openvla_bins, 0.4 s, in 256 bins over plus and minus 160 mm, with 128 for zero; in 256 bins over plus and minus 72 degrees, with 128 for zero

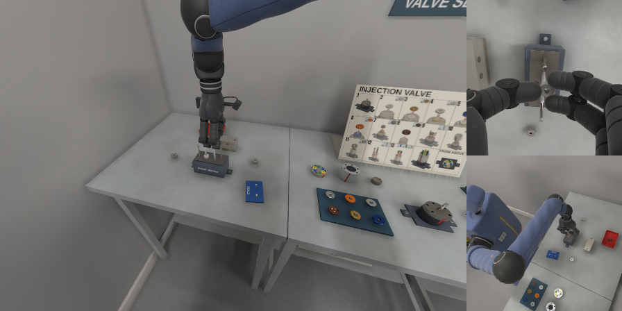R -60 -46 580, 0 76 64, -25 62 -74, 4, tips 0 -15 158, 15 12 160, -15 12 160. Base. Head 3 40. Camera 479, 0 -76 -65

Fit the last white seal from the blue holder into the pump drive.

123 130 135 128 135 133 0 128 128 128 128 128 128 128 128 128 128 128 128 128 128
